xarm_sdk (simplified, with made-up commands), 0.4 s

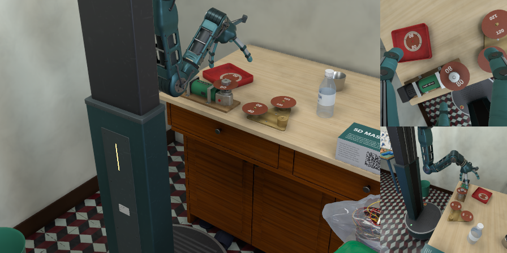R 461 -7 214, 39 -1 -92, -80 -50 -34, 148, tips 0 -84 153, 73 42 153, -73 42 153. Base. Camera -1111 -1014 1014, 68 52 -51, 59 -80 -3
arm.set_servo_cartesian([461.0, -7.1, 214.0, -159.8, -11.8, -62.3])
arm.set_gripper_position(850)
arm.move_thumb(0.0, -84.0, 152.8)
arm.move_index(73.0, 42.2, 152.8)
arm.move_middle(-73.1, 42.2, 152.7)
base.move(0.0, 0.0, 0.0)

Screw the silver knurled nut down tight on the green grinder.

finish()
